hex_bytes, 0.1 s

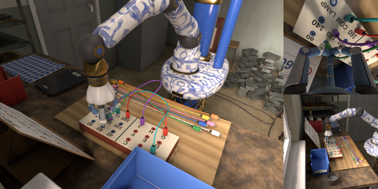R -109 432 458, 7 100 -3, 93 -7 -36, 1, tips 0 -7 130, 9 3 133, -9 3 133. Base. Camera 521, 2 58 82, 100 -3 0

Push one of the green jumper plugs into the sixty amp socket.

80A7CE7F282E7F67FFFFF800800800800800800800800800800800800
